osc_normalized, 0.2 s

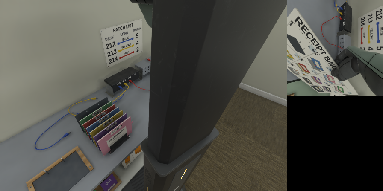R 497 -596 1046, 15 -55 -82, 49 77 -42, 0, tips 20 49 148, 31 63 149, 8 65 149, -13 49 75. Base. Camera -260 237 1552, 63 -39 -67, -53 -85 0

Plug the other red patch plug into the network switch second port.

[-0.043, -0.064, 0.042, 0.042, -0.021, 0.000, 1.00, 0.000, 0.000, 0.000, 0.000, 0.000, 0.000, -0.003, -0.007, -0.004, 0.000, 0.003, -0.011, 0.000, 0.000, 0.000]
